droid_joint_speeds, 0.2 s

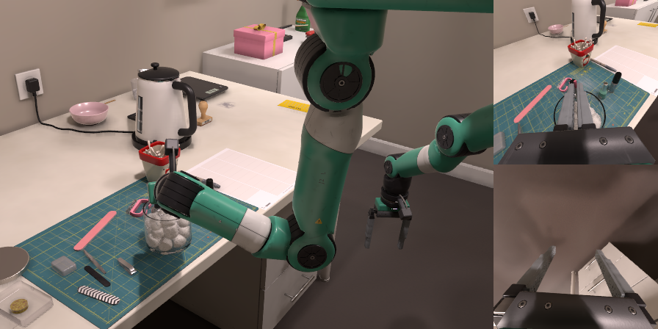R joints -18 44 11 0 -55 18, 390 -76 581, 0 0 -100, 0 100 0, 80. L joints 93 -5 126 -120 93 -56, 194 489 859, 85 26 -46, 30 -96 0, 4. Torso joints 264. Base. Camera -685 335 1384, 88 -2 -47, -1 -100 3

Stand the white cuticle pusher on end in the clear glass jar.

[0.00, 0.00, 0.00, 0.00, 0.00, 0.00, 0.00, -0.11, 0.01, 0.01, -0.19, 0.01, 0.07, 1.00, 0.000, 0.000, 0.000, 0.00]
